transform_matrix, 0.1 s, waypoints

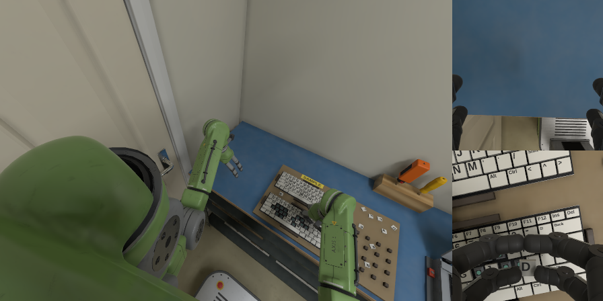R 515 -104 57, 22 -5 -97, -19 -98 1, 0, tips 18 -9 128, 18 4 127, -18 13 131, -18 -14 131. L 489 332 134, 21 0 -98, 0 -100 0, 126, tips 18 74 147, 18 -74 147, -18 -74 147, -18 74 147. Base. Camera 96 46 791, 53 38 -75, 58 -81 0
right matrix: 0.956 -0.191 0.224 0.515 -0.184 -0.982 -0.050 -0.104 0.229 0.007 -0.973 0.057; gripper: 0.000; thumb: 0.018 -0.009 0.128; index: 0.018 0.004 0.127; middle: -0.018 0.013 0.131; ring: -0.018 -0.014 0.131
left matrix: 0.979 0.001 0.206 0.489 0.001 -1.000 0.001 0.332 0.206 -0.001 -0.979 0.134; gripper: 0.126; thumb: 0.018 0.074 0.147; index: 0.018 -0.074 0.147; middle: -0.018 -0.074 0.147; ring: -0.018 0.074 0.147
base: 0.000 0.000 0.000

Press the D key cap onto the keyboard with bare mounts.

right matrix: 0.971 -0.081 0.224 0.510 -0.079 -0.997 -0.018 -0.015 0.224 0.000 -0.975 0.047; gripper: 0.004; thumb: 0.018 -0.012 0.129; index: 0.018 0.009 0.129; middle: -0.018 0.009 0.129; ring: -0.018 -0.010 0.128
left matrix: 0.979 -0.001 0.202 0.489 -0.002 -1.000 0.003 0.332 0.202 -0.003 -0.979 0.134
base: 0.000 0.001 0.000
